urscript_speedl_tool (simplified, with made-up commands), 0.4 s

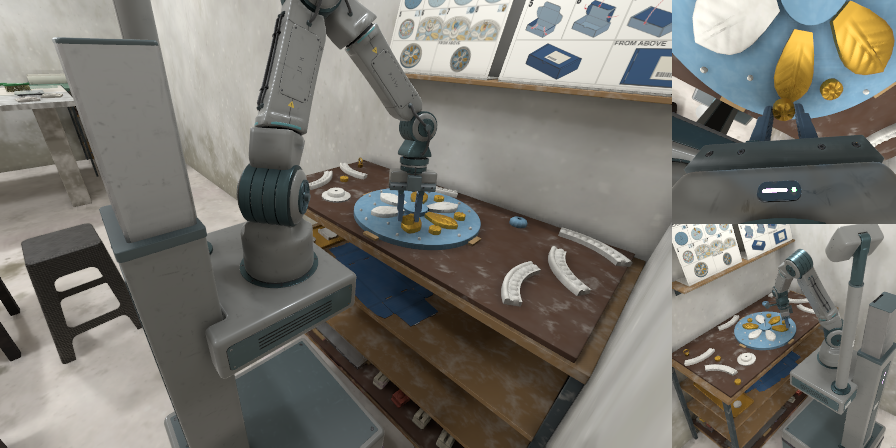R 197 380 729, 0 99 -17, 100 -1 -9, 31. Base. Camera 458, 1 49 87, 100 -2 0

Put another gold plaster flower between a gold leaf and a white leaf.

speedl(in_tool([0.087, -0.098, 0.000, -0.02, -0.01, -0.03]), a=5)
rq_move(206)
set_base([0.000, 0.000, 0.000])
